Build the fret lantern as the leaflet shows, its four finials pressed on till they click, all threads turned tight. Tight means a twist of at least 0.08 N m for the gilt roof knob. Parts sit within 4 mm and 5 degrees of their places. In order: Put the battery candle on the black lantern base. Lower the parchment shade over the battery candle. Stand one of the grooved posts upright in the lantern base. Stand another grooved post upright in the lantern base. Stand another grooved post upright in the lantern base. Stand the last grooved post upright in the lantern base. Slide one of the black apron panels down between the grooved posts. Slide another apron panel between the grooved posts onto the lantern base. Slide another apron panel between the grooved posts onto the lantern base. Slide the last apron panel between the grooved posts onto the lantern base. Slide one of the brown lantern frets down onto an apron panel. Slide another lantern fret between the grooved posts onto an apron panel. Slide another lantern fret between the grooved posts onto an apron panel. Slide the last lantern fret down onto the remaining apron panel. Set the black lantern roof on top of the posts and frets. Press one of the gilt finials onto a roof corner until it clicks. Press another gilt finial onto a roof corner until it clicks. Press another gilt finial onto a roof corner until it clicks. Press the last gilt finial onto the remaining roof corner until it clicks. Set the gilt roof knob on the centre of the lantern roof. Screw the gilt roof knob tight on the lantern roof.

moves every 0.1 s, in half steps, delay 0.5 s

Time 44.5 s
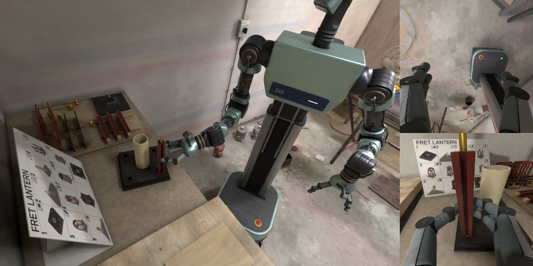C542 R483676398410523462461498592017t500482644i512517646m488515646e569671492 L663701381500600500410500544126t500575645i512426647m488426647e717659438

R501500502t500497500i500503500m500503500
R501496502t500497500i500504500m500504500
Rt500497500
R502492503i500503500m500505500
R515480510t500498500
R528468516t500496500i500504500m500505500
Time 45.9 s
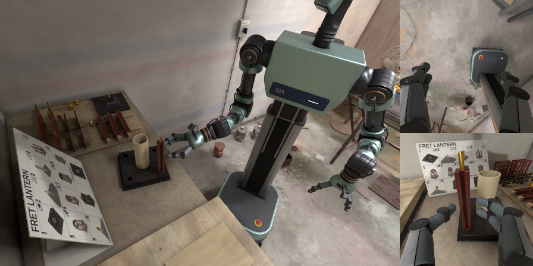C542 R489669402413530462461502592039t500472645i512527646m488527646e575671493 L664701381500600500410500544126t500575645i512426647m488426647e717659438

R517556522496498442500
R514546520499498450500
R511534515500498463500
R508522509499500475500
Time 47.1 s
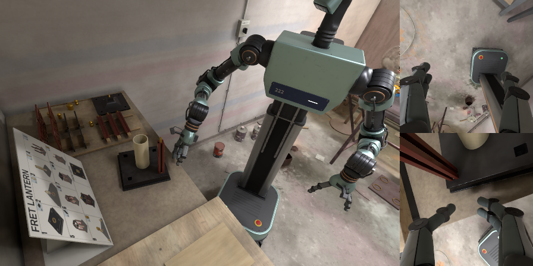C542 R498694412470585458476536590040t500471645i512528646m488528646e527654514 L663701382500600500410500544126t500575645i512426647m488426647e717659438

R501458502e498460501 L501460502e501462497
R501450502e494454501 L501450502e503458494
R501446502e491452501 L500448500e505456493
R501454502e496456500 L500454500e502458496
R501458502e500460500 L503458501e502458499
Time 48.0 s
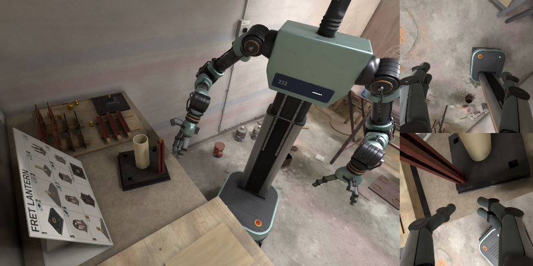C542 R498680412470585457476537590040t500471645i512528646m488528646e525642515 L663688382500600500410500544126t500575645i512426647m488426647e717649437

R503456501e500458500 L501458502e500458500
R503460501e502460499 L501460502e499460503
R500462500e502462499 L501462502e499460503
R501458502e500458500 L501458502e500458500
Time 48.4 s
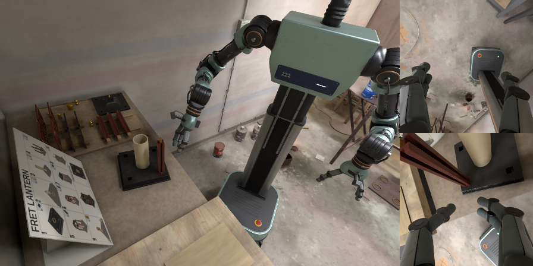C542 R497672412470585457476536590040t500471645i512528646m488528646e525633515 L663679381500600500410500544126t500575645i512426647m488426647e717640436

R501456502e498456501 L501456502e500458500
R501456502e498458501 L503456501e500458500
R501458502e500458500 L503458501e500458500
R503460501e503460501 L501462502e498458504
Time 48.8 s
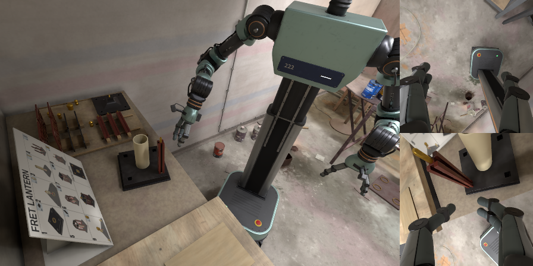C542 R498663412470585457476537590040t500471645i512528646m488528646e525625515 L663670382500600500410500544126t500575645i512426647m488426647e717631436

R503468501e509464499 L501470502e494462510
R501482502e509476499 L501482502e493474508
R501492502
hold
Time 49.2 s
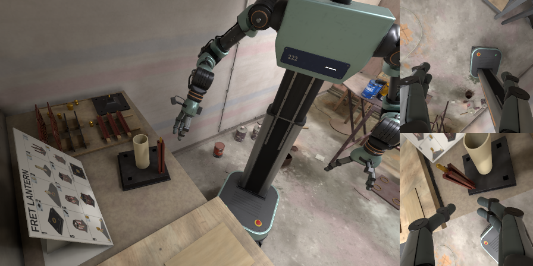C542 R497654412470585457476537590040t500471645i512528646m488528646e525616515 L663661382500600500410500544126t500575645i512426647m488426647e717622436

hold
hold
hold
B502497497
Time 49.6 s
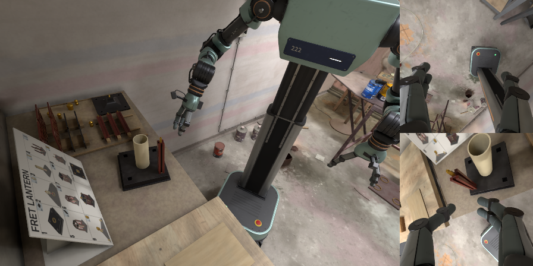C542 R497649412470585457476536590040t500471645i512528646m488528646e527609514 L663656382500600500410500544126t500575645i512426647m488426647e716614438

B508489492
B515478484
B521468477
B527459470
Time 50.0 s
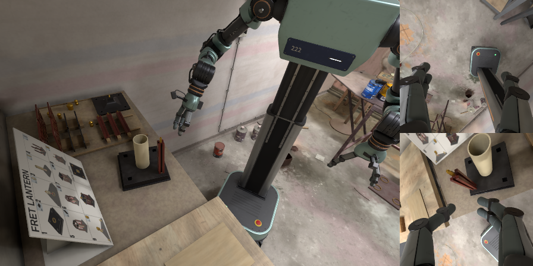C542 R498649411470585457476536590040t500471645i512528646m488528646e527609514 L663656381500600500410500544126t500575645i512426647m488426647e716614438

B531453466
B533448463
B534446461
B535446460
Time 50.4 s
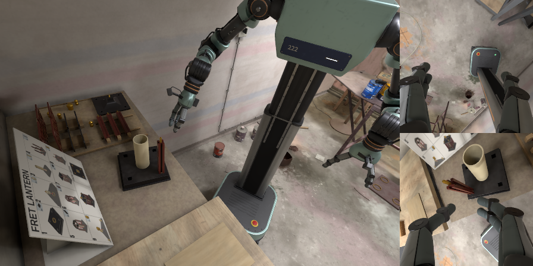C542 R490648415468585458479536591040t500471645i512528646m488528646e522609516 L655656380499600500412500547126t500575645i512426647m488426647e710614435

B534447460
B532450463
B528457469
B523465474
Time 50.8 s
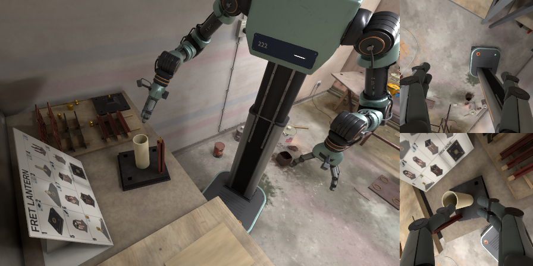C542 R458649427465585462489536593040t500471645i512528646m488528646e503609524 L617656375500600500417500556126t500575645i512426647m488426647e682615425

B518472479
B512483487
B505494495
hold
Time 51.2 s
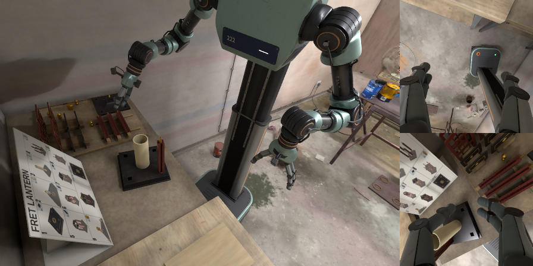C542 R427649444461585466499537593040t500471645i512528646m488528646e483609536 L580656374501600500424500565126t500575645i512426647m488426647e650614416

hold
hold
hold
hold
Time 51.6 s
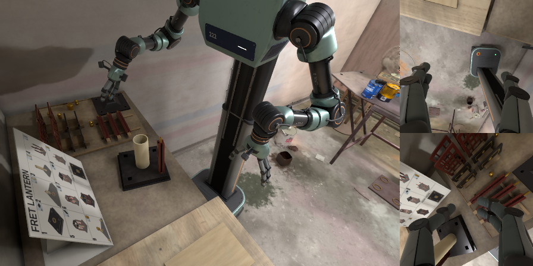C542 R413649454459585468504537593040t500471645i512528646m488528646e473609543 L562656376501600500427501569126t500575645i512426647m488426647e632614413

hold
hold
hold
hold
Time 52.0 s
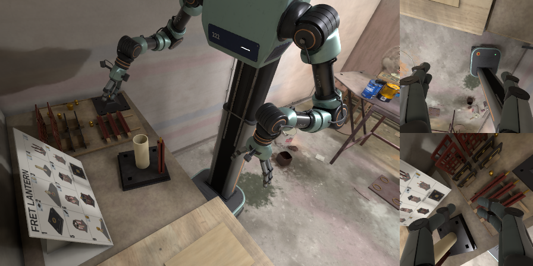C542 R415648453458585469504536593040t500471645i512528646m488528646e473609543 L564656375500600500428500569126t500575645i512426647m488426647e631614413

R508518507499500491500
R513542515499502478500
R519568526496506465500
R524582534493512456500
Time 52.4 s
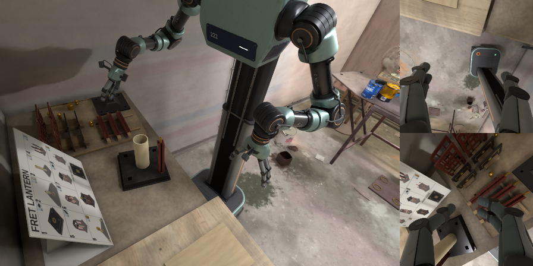C542 R414649453459585468504536593040t500471645i512528646m488528646e473609543 L563656375500600500428500569126t500575645i512426647m488426647e631614413

R527590547489520444500
R524592558486532436500
R510580566485544437500
R496568569483552443500
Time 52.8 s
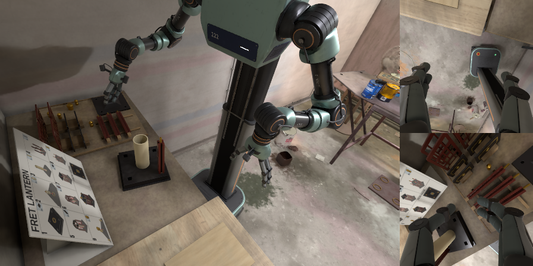C542 R416655455468589468509536593040t500471645i512528646m488528646e472608544 L563656375500600500428500569126t500575645i512426647m488426647e631614413

R483552563483554454500
R478542554487550466500
R481536539493538476500
R490528522496526486500
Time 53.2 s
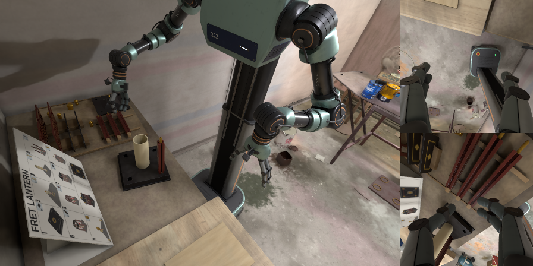C542 R422675466500593463541533585040t500471645i512528646m488528646e469603548 L563656375500600500428500569126t500575645i512426647m488426647e631614413

R498516508499514494500
R501504502499504498500
hold
hold
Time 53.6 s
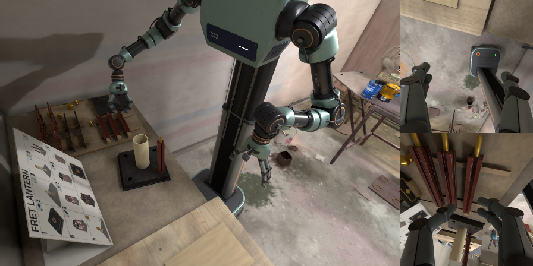C542 R418686478513586451578522559040t500471645i512528646m488528646e467600550 L563656375500600500428500569126t500575645i512426647m488426647e631614413

R502510499
R500522500500502500500
R500528500
R500528500t500503500i500497500m500496500
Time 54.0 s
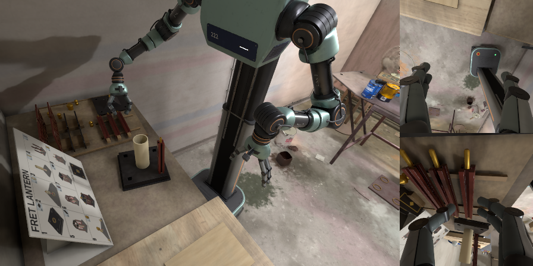C542 R417689480512585449583519552040t500471645i512528646m488528646e468601549 L563656375500600500428500569126t500575645i512426647m488426647e631614413

R500524500t500504500i500496500m500495500
R503520501
R503512501t500504500i500496500m500495500
R503504501i500496500m500495500
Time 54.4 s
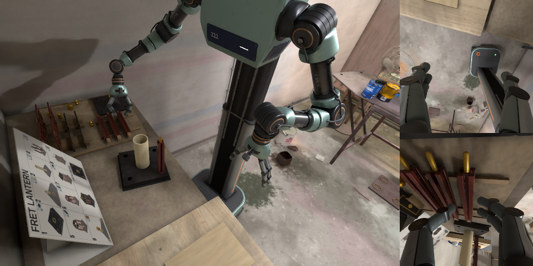C542 R417693480512585449584519551040t500471645i512528646m488528646e468603547 L563656375500600500428500569126t500575645i512426647m488426647e631614413

R501500502t500504500i500496500
R501500502i500496500m500495500
R502500499t500503500i500496500m500495500
R502500499t500504500i500496500
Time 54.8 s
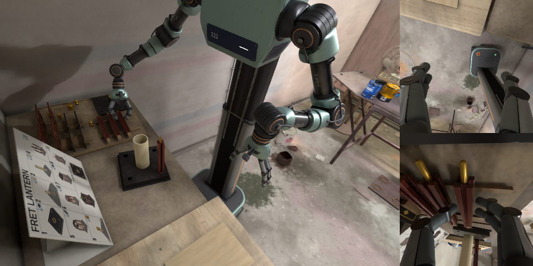C542 R417698480512585448584519551032t500475645i512524646m488523646e469607543 L563656375500600500428500569126t500575645i512426647m488426647e631614413

Rt500500501i500501500m500499500
Rt500510497i500494498m500493497
R501494502t500519492i500487495m500486494
R501476502t500526487i500481492m500481491
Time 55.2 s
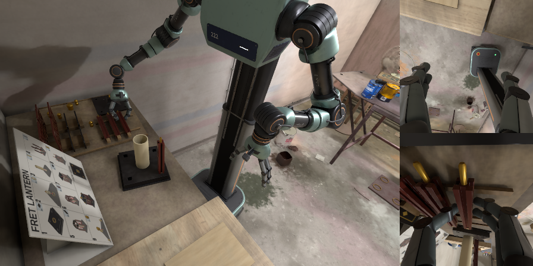C542 R416698480512585449584519551024t500479645i512520646m488518646e469607542 L563656375500600500428500569126t500575645i512426647m488426647e631614413

R502454499499498503500t500524488m500481492
R511446491494488510500i500481493m500479492
R522444483490478519500m500479491
R539448471485462534500
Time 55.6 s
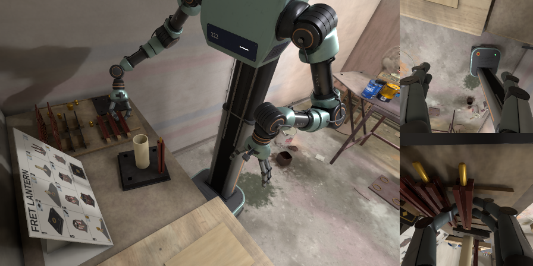C542 R417699480512585449584519551021t500480645i512519646m488516646e469608542 L563656375500600500428500569126t500575645i512426647m488426647e631614413

R549450458479448547500i500480493
R556454449473438557500
R560456447471434561500
R563456445470430564500
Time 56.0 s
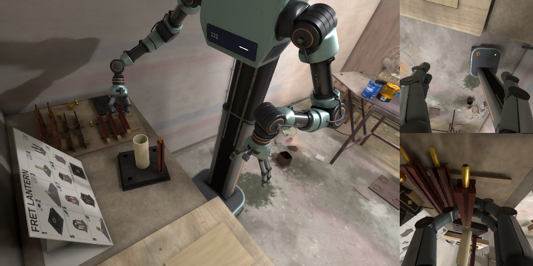C542 R418690479511584447580524555018t500482644i512518646m488516646e469603548 L563656375500600500428500569126t500575645i512426647m488426647e631614413

R562458443471430565500
R559460443471430565500
R559462443473430564500
R560464444473430564500
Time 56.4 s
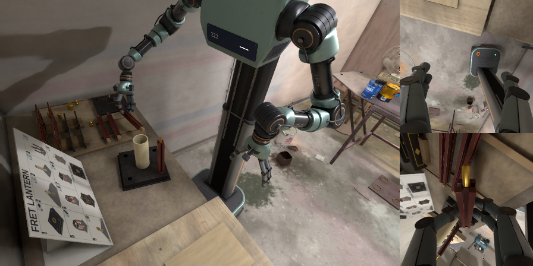C542 R428680469504578437539557572018t500482644i512518646m488516646e471596557 L563656375500600500428500569126t500575645i512426647m488426647e631614413

R559464443472430563500
R558466444472430563500
R558468444471430565500
R556472445472432563500
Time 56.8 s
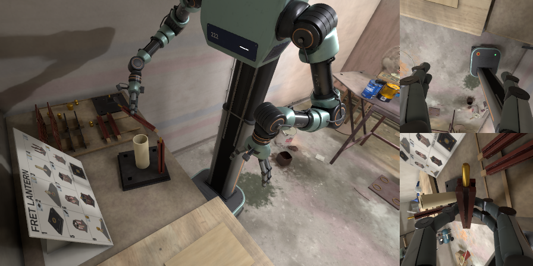C542 R441671457506565424470574560018t500482644i512518646m488516646e477597559 L563656375500600500428500569126t500575645i512426647m488426647e631614413

R556474445473432562500
R548480451475442553500
R539486459480450546500
R528496472487464533500
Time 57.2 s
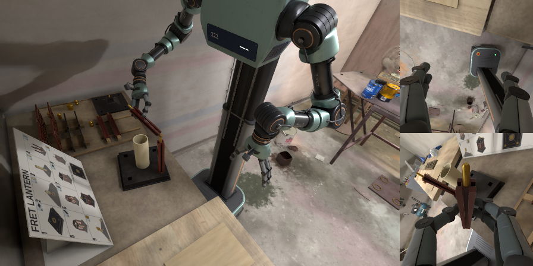C542 R453663445519554418418555517018t500482644i512518646m488516646e484604555 L563656375500600500428500569126t500575645i512426647m488426647e631614413

R520502482491476521500
R510504494496488509500
hold
hold
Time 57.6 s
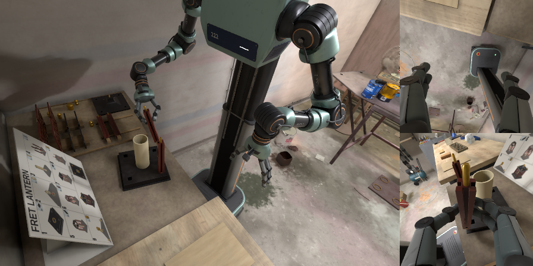C542 R465659433535549420406515468018t500482644i512518646m488516646e491614544 L563656375500600500428500569126t500575645i512426647m488426647e631614413

hold
hold
hold
R501504497499504505500t500522490i500480491
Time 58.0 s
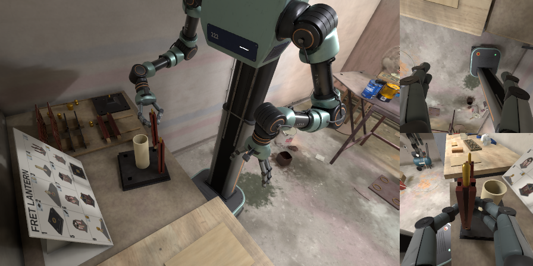C542 R468659430540550423411500453018t500482644i512518646m488516646e494618537 L563656375500600500428500569126t500575645i512426647m488426647e631614413

R500508493496506509500
R500506496
hold
R501498502501500502500
hold
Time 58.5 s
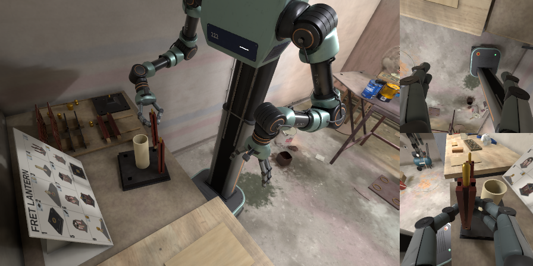C542 R468659430540550423411500454018t500482644i512518646m488516646e493618537 L563656375500600500428500569126t500575645i512426647m488426647e631614413

hold
hold
R501502502
R503506501502500499500
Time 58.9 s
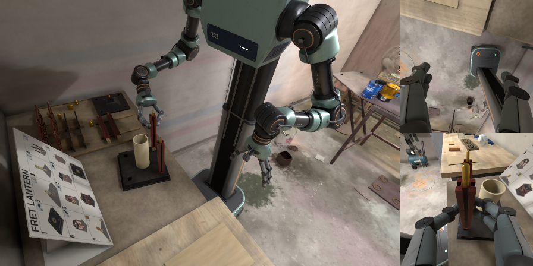C542 R468661429536550422410496456018t500482644i512518646m488516646e496619536 L563656375500600500428500569126t500575645i512426647m488426647e631614413

R503508501
R501510502
R501510502
R501510502
R501510502
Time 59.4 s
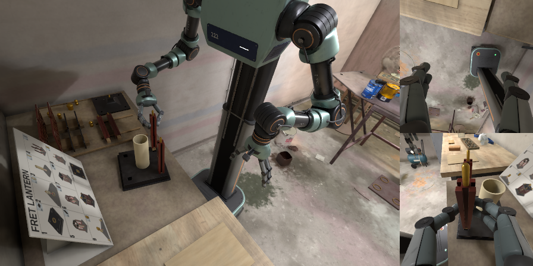C542 R468661429536551422410495456018t500482644i512518646m488516646e496619536 L563656375500600500428500569126t500575645i512426647m488426647e631614413

R501510502
R500510500
R500510500
R501510502
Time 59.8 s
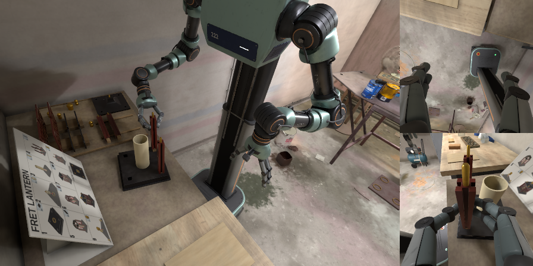C542 R468663429536551422410496456018t500482644i512518646m488516646e497619535 L563656375500600500428500569126t500575645i512426647m488426647e631614413

R501510502
R501508502
hold
hold
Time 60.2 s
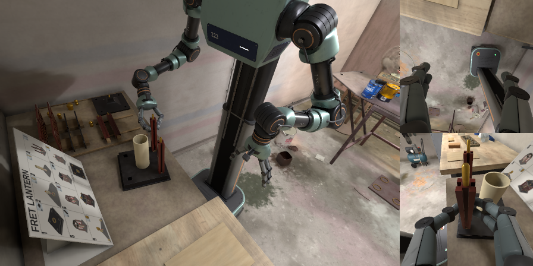C542 R468666429536551422410496456018t500482644i512518646m488516646e497620534 L563656375500600500428500569126t500575645i512426647m488426647e631614413

R501502502t500511496i500489496m500489496
Rt500499500i500499500m500499500
Rt500499500i500501500m500501500
Rt500498500i500503500m500503500
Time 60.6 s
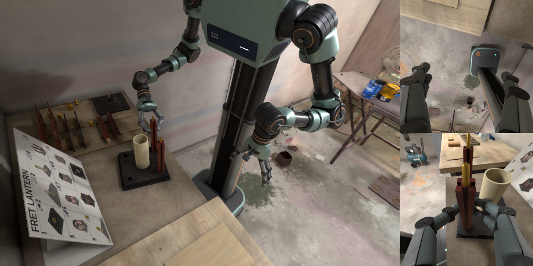C542 R468668429536551422410496456018t500482644i512518646m488516646e498620533 L563656375500600500428500569126t500575645i512426647m488426647e631614413

R501500502t500497500i500504500m500504500
R503496501
Ri500503500m500504500
R499492503t500499500m500504500
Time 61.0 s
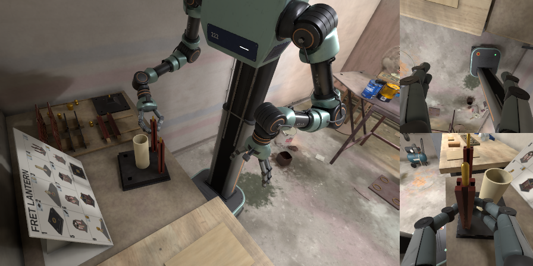C542 R468668429536551422410496456021t500480644i512519646m488517647e498620533 L563656375500600500428500569126t500575645i512426647m488426647e631614413

R494478513t500498501
R488464523i500501500
R484460528501506495500
R480464530505514488500m500499500
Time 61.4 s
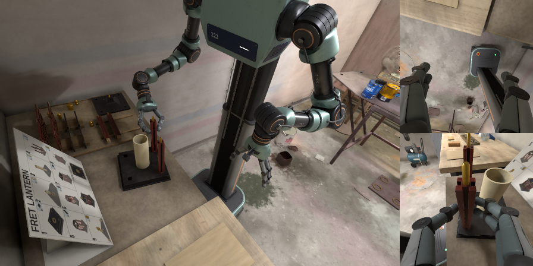C542 R468668429536552422410496456027t500477645i512522646m488521647e498620533 L563656375500600500428500569126t500575645i512426647m488426647e631614413

R470478531512526477500t500505499i500497499m500496499
R460496535518540464500t500501500i500499500m500499500
R449510539523554452500t500506498i500495499m500495499
R441516546528564445500t500499500i500500501m500501500
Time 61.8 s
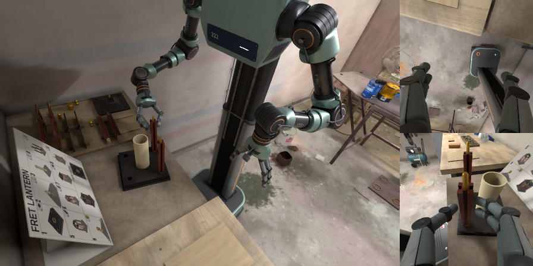C542 R466663432536552422410497456032t500475645i512524646m488524647e495618537 L563656375500600500428500569126t500575645i512426647m488426647e631614413

R437520548530566444500m500501500
R436522549530568441500t500497501
R436524549530568441500
R433526548530570441500
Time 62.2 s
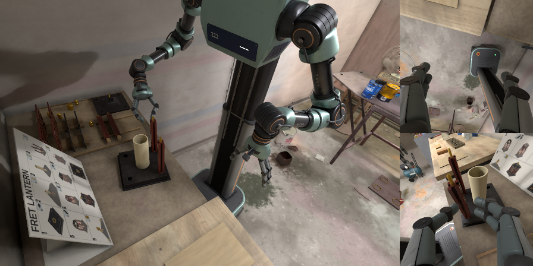C542 R459660439528553420404520479028t500477645i512523646m488522646e487611548 L563656375500600500428500569126t500575645i512426647m488426647e631614413

R435528547530568441500
R435528547530570441500
R433528548530570441500
R435530547530568441500
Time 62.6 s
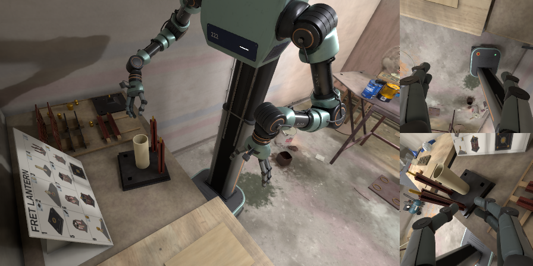C542 R444665449514562423425557532029t500477645i512522647m488522646e479601555 L563656375500600500428500569126t500575645i512426647m488426647e631614413

R432532546530568441500
R432536546530568441500
R435536544530566444500
R437536543531564445500
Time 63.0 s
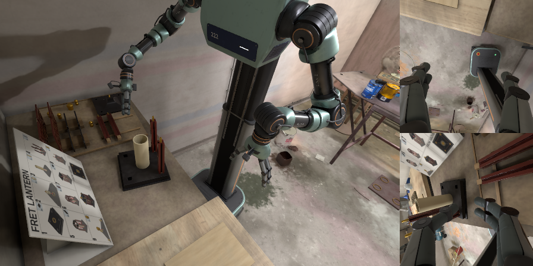C542 R430671460508574433481567572029t500476645i512522647m488523646e471596556 L563656375500600500428500569126t500575645i512426647m488426647e631614413

R444534539528556452500
R456534532521546460500
R470530524516534472500
R481524515511520482500
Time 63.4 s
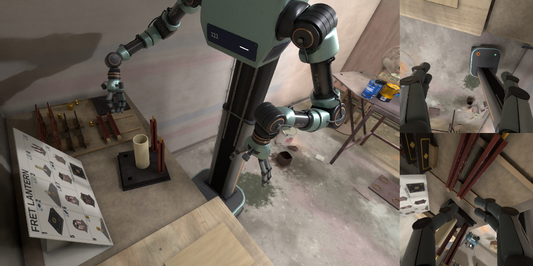C542 R415679470513583446545543578029t500476645i512522647m488523646e465599549 L563656375500600500428500569126t500575645i512426647m488426647e631614413

R492514509507510492500
hold
hold
hold
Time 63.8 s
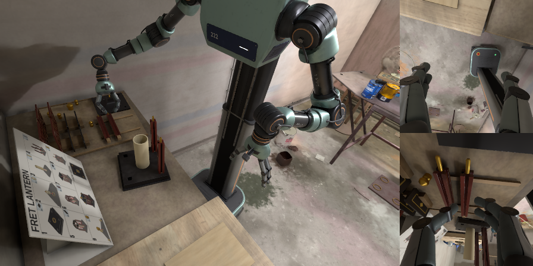C542 R404687478523586455581509558029t500476645i512522647m488523646e458605535 L563656375500600500428500569126t500575645i512426647m488426647e631614413

hold
hold
R502516499
R502532496498498501500t500504500i500495499m500496500
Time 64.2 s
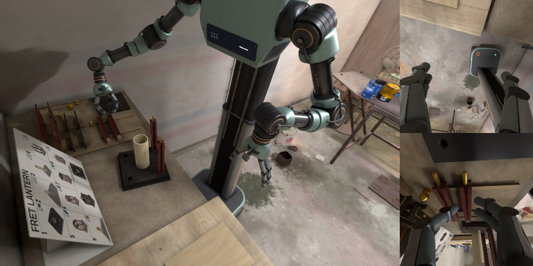C542 R402690479525587457585502553029t500476645i512522647m488523646e455606529 L563656375500600500428500569126t500575645i512426647m488426647e631614413

R503538498i500494499
R502534499t500505500i500494500m500496500
R501520502t500504500i500495500m500496500
Rt500499500i500501500m500496500
Rt500501500i500499500m500501500
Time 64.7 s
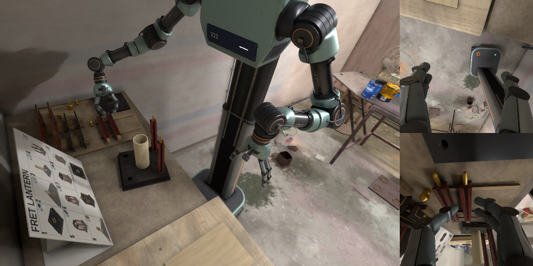C542 R402691479525587457585502553029t500476645i512522647m488523646e455606527 L563656375500600500428500569126t500575645i512426647m488426647e631614413

R503500501t500511496i500492497m500494498
Rt500521491i500485495m500487495
Rt500527487i500479492m500480492
R503486501
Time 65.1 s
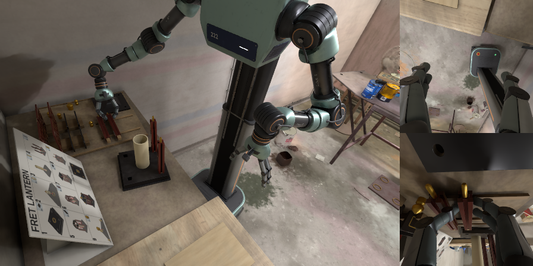C542 R402698479525586456584502553022t500480646i512518647m488519646e454608521 L563656375500600500428500569126t500575645i512426647m488426647e631614413

R501464502t500524488i500479491
R501440497
R503422494500494504500
R504408475499480514500
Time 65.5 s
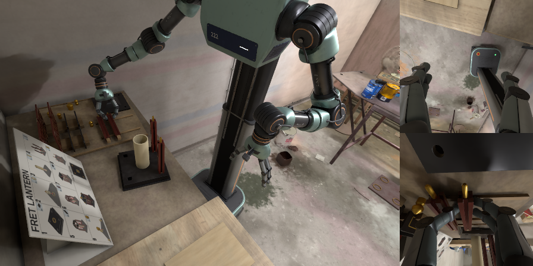C542 R402698479525586456584502553019t500482645i512518646m488518646e454608521 L563656375500600500428500569126t500575645i512426647m488426647e631614413

R504398447497462527500
R509400419495444540500
R515414401494432550500
R522428390490424554500
